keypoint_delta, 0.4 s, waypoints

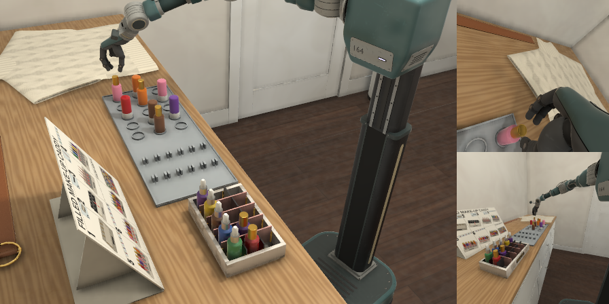R -385 771 1517, 1 100 0, -92 1 39, 27, tips 15 26 124, 24 68 125, 6 68 125, -10 40 66, -21 39 60. Base. Camera 913, 1 60 80, 100 -2 0

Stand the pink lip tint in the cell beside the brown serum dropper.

R497514505502501498494500501t500500500i500500500r500500500l500500500 B500500500
